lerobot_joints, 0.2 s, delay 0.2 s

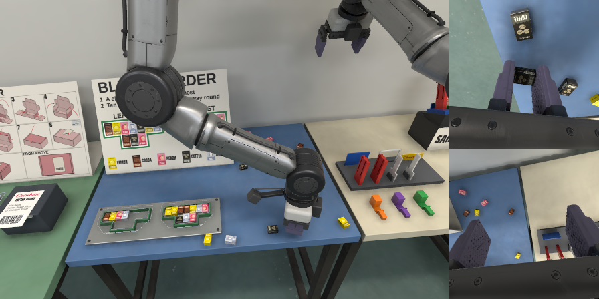R joints -24 3 -23 138 -15 -94 17, 269 -135 324, 37 0 -93, 0 -100 0, 94. L joints -10 19 -97 82 -13 -65 -8, -92 50 34, 0 0 -100, 94 -34 0, 25. Torso joints 671. Base. Camera -456 207 576, 78 0 -63, -6 -100 -6
{"right_j1.pos": -23.9, "right_j2.pos": 2.7, "right_j3.pos": -23.2, "right_j4.pos": 138.2, "right_j5.pos": -14.8, "right_j6.pos": -94.0, "right_j7.pos": 17.2, "right_grip.pos": 100, "left_j1.pos": -9.7, "left_j2.pos": 18.8, "left_j3.pos": -96.9, "left_j4.pos": 82.3, "left_j5.pos": -13.0, "left_j6.pos": -65.2, "left_j7.pos": -7.8, "left_grip.pos": 26, "t1.pos": 671.3, "forward.pos": 0.0, "left.pos": 0.0, "turn_left.pos": 0.0}

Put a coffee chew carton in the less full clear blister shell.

{"right_j1.pos": -23.9, "right_j2.pos": 2.7, "right_j3.pos": -23.2, "right_j4.pos": 138.2, "right_j5.pos": -14.8, "right_j6.pos": -94.0, "right_j7.pos": 17.2, "right_grip.pos": 100, "left_j1.pos": -9.8, "left_j2.pos": 29.7, "left_j3.pos": -95.1, "left_j4.pos": 92.8, "left_j5.pos": -13.4, "left_j6.pos": -64.5, "left_j7.pos": -5.8, "left_grip.pos": 21, "t1.pos": 671.2, "forward.pos": 0.0, "left.pos": 0.0, "turn_left.pos": 0.0}
